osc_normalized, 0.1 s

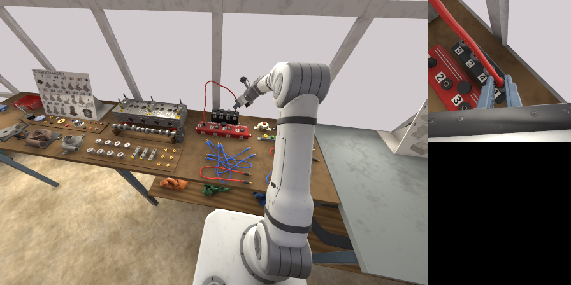R 748 157 146, 35 47 -81, 79 -61 0, 15. Base. Head 10 50. Camera 1 163 672, 63 11 -77, 17 -98 0

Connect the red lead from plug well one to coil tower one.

[0.000, 0.000, 0.000, 0.000, 0.000, 0.000, 1.00, 0.000, 0.000, 0.000, 0.000, 0.000]
